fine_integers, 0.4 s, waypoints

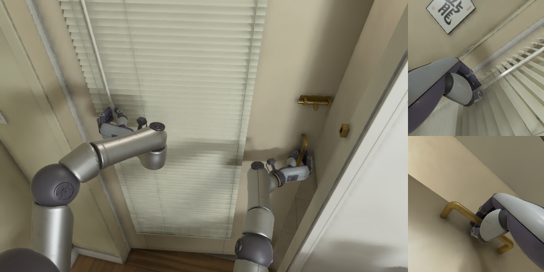R 868 -212 1002, 100 4 -1, 4 -100 1, 0, tips 16 41 135, 23 60 138, 5 55 138, -12 56 134. L 579 424 1192, 79 62 0, 62 -79 0, 7, tips 17 -40 136, 23 -63 137, 6 -63 138, -13 -63 134. Camera 39 -173 1776, 66 31 -68, 43 -90 1
86797,-21246,100204,-22137,-636,-21966,0,1551,4137,13500,2319,6006,13769,550,5519,13805,-1218,5557,13356,57934,42431,119232,-18411,-6346,-18391,675,1681,-4004,13602,2350,-6310,13725,550,-6347,13786,-1288,-6347,13391

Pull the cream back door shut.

86791,-21238,100202,-22139,-638,-21960,0,1782,6393,12621,2189,4643,13228,550,4837,13428,-1192,5672,13347,57853,42522,119225,-20332,-3684,-20301,0,1877,-6089,12814,2249,-5193,13303,550,-5566,13460,-1290,-5877,13235
